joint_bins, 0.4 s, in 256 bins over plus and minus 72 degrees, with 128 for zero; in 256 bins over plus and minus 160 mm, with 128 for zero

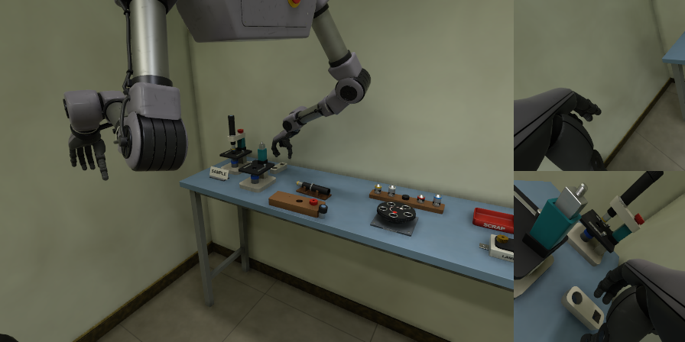R joints -25 28 89 15 -26 -1, 315 -475 93, 2 -21 -98, 99 10 0, 52, tips 15 14 124, 24 81 125, 5 80 125, -11 40 66, -27 38 60. L joints -28 17 130 13 -64 3, 331 301 256, 1 -1 -100, -99 14 -1, 96, tips 15 12 123, 26 -105 124, 5 -106 125, -16 -106 122, -40 -102 103. Torso joints 681. Base. Camera -570 548 561, 67 -64 -37, -70 -71 -4

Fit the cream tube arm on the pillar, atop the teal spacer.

150 133 103 185 123 88 138 128 128 128 128 128 128 128 128 128 128 128 128 128 128 128 128 128 128 128 128 128 255 128 128 128 128 128 128 128 128 128 128 128 128 128 128 128 128 128 128 128
